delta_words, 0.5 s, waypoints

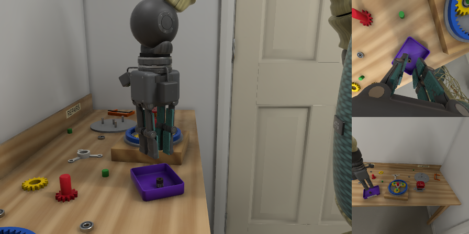R -40 204 565, -1 100 0, 77 0 63, 23. Camera 295, 0 25 97, 100 0 0

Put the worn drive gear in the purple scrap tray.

R up 48 near 1 tipaway 0
